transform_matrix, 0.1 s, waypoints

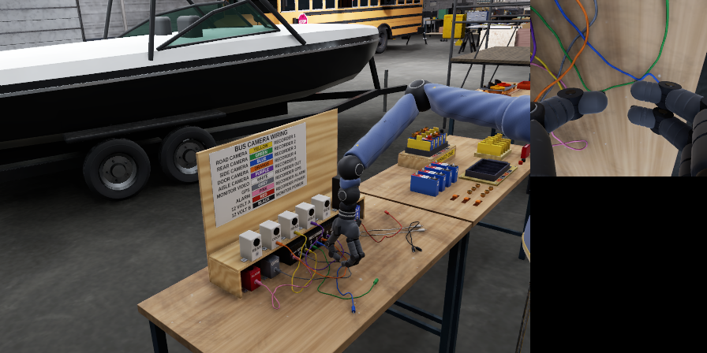R 693 -327 119, 7 13 -99, -81 59 2, 22, tips 0 -23 158, 15 22 160, -15 21 160. Base. Camera 553 1134 1012, 26 -90 -35, -97 -26 -5
matrix: -0.587 -0.807 0.073 0.693 -0.796 0.591 0.131 -0.327 -0.149 0.019 -0.989 0.119; gripper: 0.022; thumb: 0.000 -0.023 0.158; index: 0.015 0.022 0.160; middle: -0.015 0.021 0.160
base: 0.000 0.000 0.000

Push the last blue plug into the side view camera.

matrix: -0.228 -0.974 0.000 0.670 -0.963 0.226 0.147 -0.269 -0.144 0.033 -0.989 0.094; gripper: 0.023; thumb: 0.000 -0.024 0.158; middle: -0.015 0.022 0.160
